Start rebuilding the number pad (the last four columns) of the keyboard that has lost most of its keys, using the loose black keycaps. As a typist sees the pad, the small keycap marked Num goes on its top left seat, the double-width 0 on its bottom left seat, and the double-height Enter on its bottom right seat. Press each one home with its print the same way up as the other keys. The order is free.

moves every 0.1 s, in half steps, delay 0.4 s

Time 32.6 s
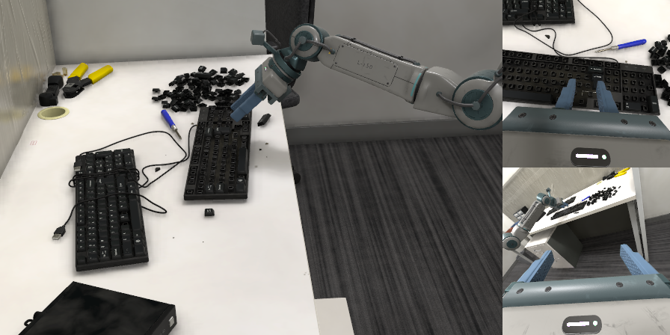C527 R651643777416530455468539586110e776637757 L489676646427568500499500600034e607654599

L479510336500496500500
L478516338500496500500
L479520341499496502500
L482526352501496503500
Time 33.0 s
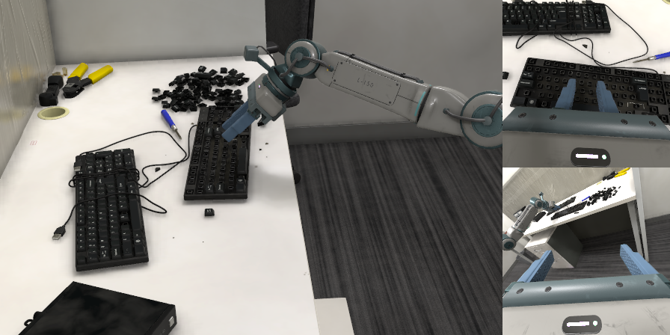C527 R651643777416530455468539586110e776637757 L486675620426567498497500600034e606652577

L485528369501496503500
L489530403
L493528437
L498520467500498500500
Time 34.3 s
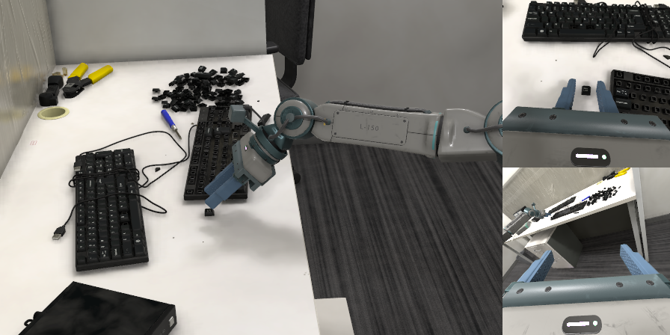C527 R651643777416530455468539586110e776637757 L480684578426567495493500600034e607644551

L502496501
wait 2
L498506499
L496514500
L493524501500502500500
L491528500
L494524499
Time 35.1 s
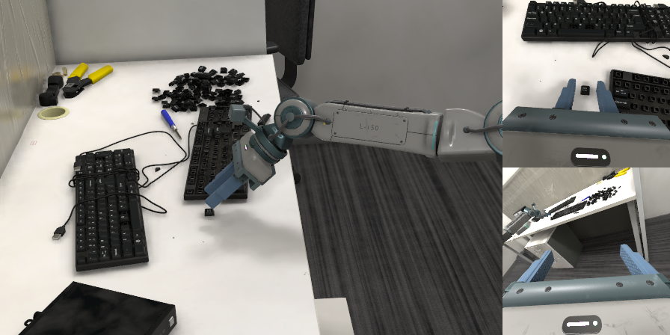C527 R651643777416530455468539586110e776637757 L480684578426567495493500600034e606644551

L498520499
hold
hold
hold
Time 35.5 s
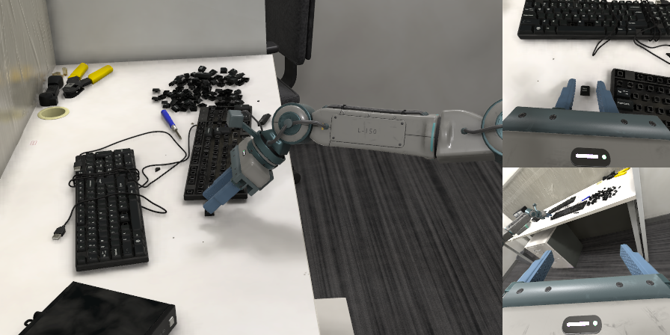C527 R651643777416530455468539586110e776637757 L479688578426567495493500600034e606645554

L501498498500500500479
hold
hold
hold
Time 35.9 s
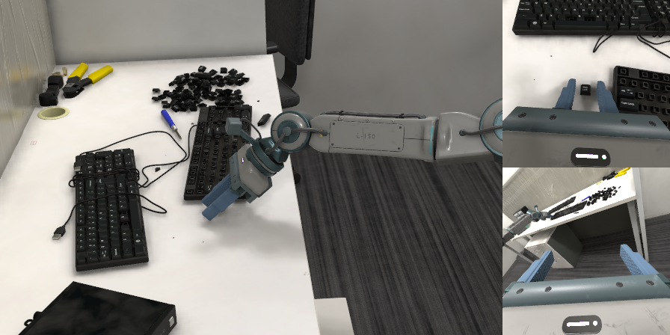C527 R651643777416530455468539586110e776637757 L478690578426567495494500600034e606645555

hold
hold
L503496499500500500496
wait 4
L502486505
L500474516
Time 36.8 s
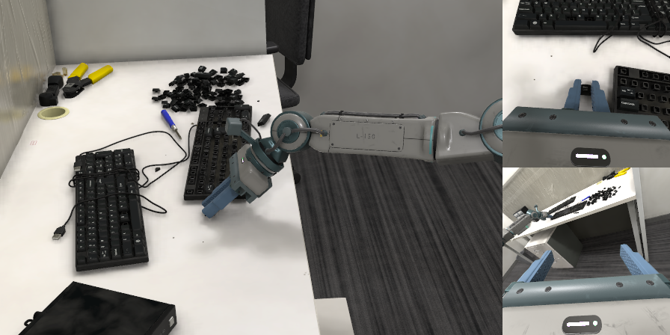C527 R651643777416530455468539586110e776637757 L478690578426567495494500600016e606645555

L499458545
L498452574500502500500
L497452610
L496456634500504500500
L494464649
L495468656499504502500
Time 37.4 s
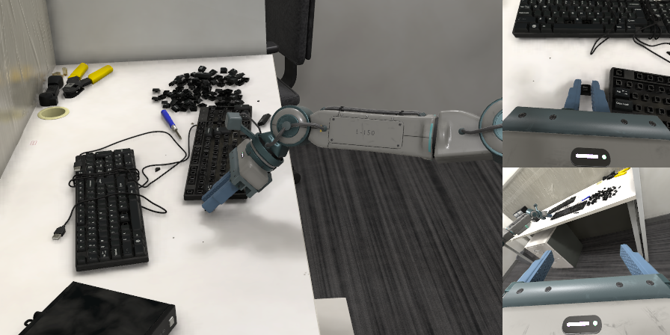C527 R651643777416530455468539586110e776637757 L478687582426567496494500600016e605645557

L497476657499504502500
L497480657500504500500
L496486659502504501500
L496490659502504501500
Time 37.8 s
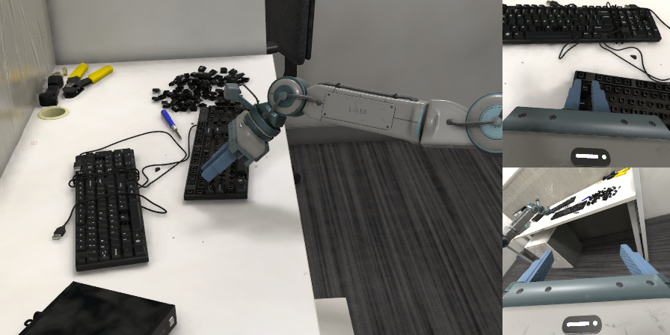C527 R651643777416530455468539586110e776637757 L477681603426567497495500600016e602648573

L496494659500504500500
L496498659500504500500
L496502659500504500500
L497508657500504500500
